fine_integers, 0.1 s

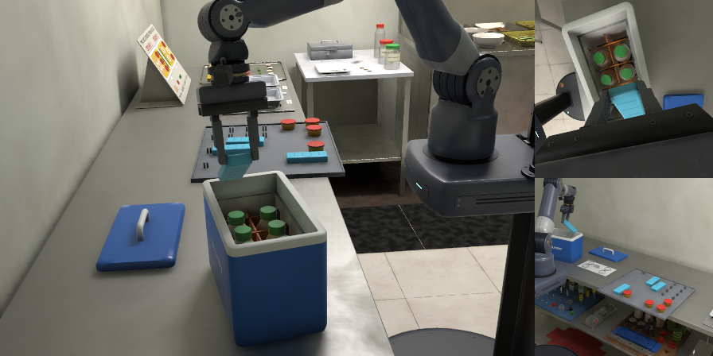R 558 293 277, -5 22 -97, 98 21 0, 46. Base. Camera 542 1224 629, -3 -92 -39, -100 5 -4
55810,29284,27726,-18575,-23001,-2089,4570,0,0,0

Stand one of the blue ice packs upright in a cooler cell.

55901,28791,26424,-18656,-22917,-2260,4278,1,-12,0
